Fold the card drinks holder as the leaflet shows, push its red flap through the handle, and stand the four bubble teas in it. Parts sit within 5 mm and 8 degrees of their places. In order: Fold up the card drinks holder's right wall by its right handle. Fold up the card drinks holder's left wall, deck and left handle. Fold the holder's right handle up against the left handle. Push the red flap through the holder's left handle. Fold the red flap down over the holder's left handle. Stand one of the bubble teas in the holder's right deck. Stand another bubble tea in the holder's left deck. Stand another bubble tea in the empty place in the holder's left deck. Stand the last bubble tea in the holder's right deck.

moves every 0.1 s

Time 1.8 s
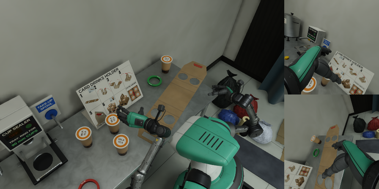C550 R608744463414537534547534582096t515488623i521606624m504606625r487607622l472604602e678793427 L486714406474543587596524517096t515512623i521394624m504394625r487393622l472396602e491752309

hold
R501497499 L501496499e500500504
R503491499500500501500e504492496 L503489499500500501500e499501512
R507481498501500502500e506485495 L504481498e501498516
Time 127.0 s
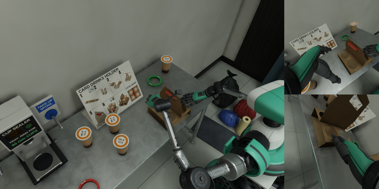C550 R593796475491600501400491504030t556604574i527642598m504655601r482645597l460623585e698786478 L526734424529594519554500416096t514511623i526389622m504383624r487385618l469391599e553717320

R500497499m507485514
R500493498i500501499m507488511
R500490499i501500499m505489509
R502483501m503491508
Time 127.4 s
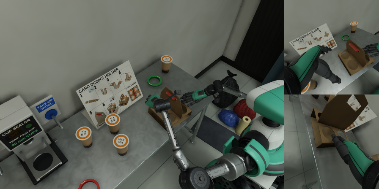C550 R592793475495600501400495503026t556604574i526643597m510646609r482645597l460623585e695784480 L525734424529594518554500416096t514511623i526389622m504383624r487385618l469391599e552717320

R505474505499500498500m502494504
R511460513496506500500m497504497
R517451522493511501500m494509492
R523449531492514501500m494510491
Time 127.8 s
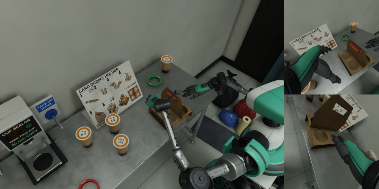C550 R597778479495600496401495511026t556604574i527643596m508646609r482645597l460623585e693779484 L525734424529594519554500416096t514511623i526389622m504383624r487385618l469391599e553717320

R528452537492515501500m496507493
R532456540492515502500
R533459542492513502500
R534461543493512501500m500501499
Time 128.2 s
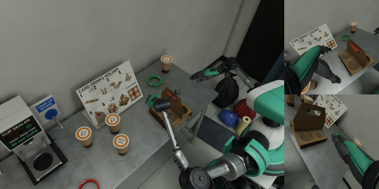C550 R610759495490598486405495531029t556604574i527643596m504653603r482645597l460623585e698772488 L525734424529594519554500416096t514511623i526389622m504383624r487385618l469391599e553717320

R534462544494512501500
R534462544493513501500e520471513
R534462544492514501500e523467513
R535463543492515502500e524465511
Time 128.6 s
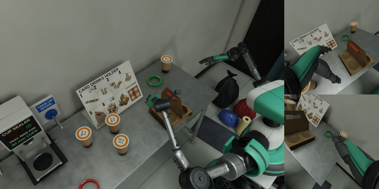C550 R624743513485596477413498549029t556604574i527643596m504653602r482645597l460623585e705761494 L525734424529594519554500416096t514511623i526389622m504383624r487385618l469391599e553717320

R532467539492515502500e517471508
R520479524495510501500
R507492508
hold
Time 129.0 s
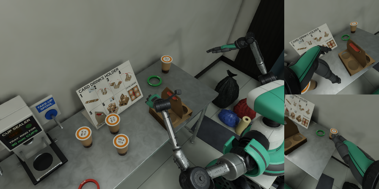C550 R633734523479594472420500560029t556604574i527643596m504653602r482645597l460623585e710753496 L526734424529594518554500416096t514511623i526389622m504383624r487385618l469391599e553717320

hold
hold
hold
R499501500
hold
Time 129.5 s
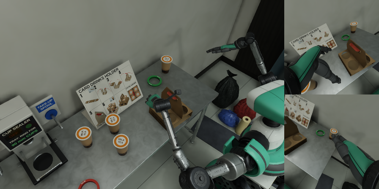C550 R632734523480594473420500560029t556604574i527643596m504653602r482645597l460623585e710753496 L525734424529594518554500416096t514511623i526389622m504383624r487385618l469391599e553717320

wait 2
Ri500500501
Rt510492505i500495506m500498502r500499502
Rt522467521i499485515m501487511r501478517l501492508
Rt514437539i498476521m502475519r504426519l506459520
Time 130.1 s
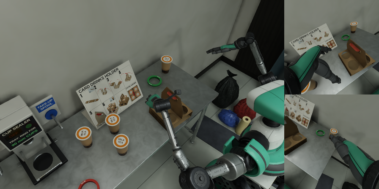C550 R632734523480594473420500560034t566595580i527638603m504650606r482641602l460622587e710753496 L525734424529594518554500416096t514511623i526389622m504383624r487385618l469391599e553717320

Rt481414545i497469521m502461519r507401484l515425502
Rt442413531m501466513r507422454l517427469
Rt449442513i499485507m500478505r504466453l506456458
Rt465469499l506489470
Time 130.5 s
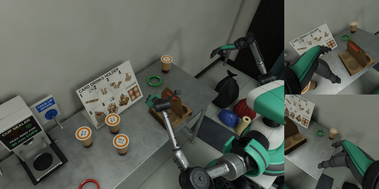C550 R632734523480594473420500560093t529499626i524606624m506609625r490540575l475538571e710754496 L525734424529594518554500416096t514511623i526389622m504383624r487385618l469391599e552717320

Rt486489497r500499493
Rr500501496l502501496
Rr500501497 B504501500
B510503500
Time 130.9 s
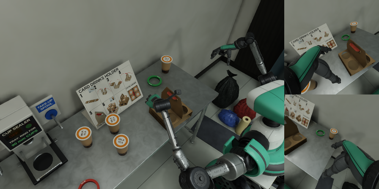C550 R632734523480594473420500560096t516488623i524603625m506607625r490540567l478539560e709754496 L525734424529594519554500416096t514511623i526389622m504383624r487385618l469391599e552717320

B517506500
R497502502 B523509500
B529511500
B534512500
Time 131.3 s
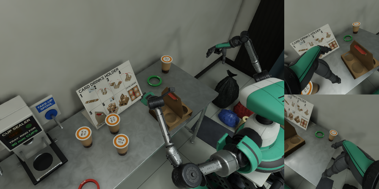C550 R624734528480594473420500560096t515488623i524603625m506607625r490540567l479539559e701754500 L517734429529594519554500416096t514511623i526389622m504383624r487385618l469391599e544717325

B536513500
R500500501 B538513500
B538513500
B538513500
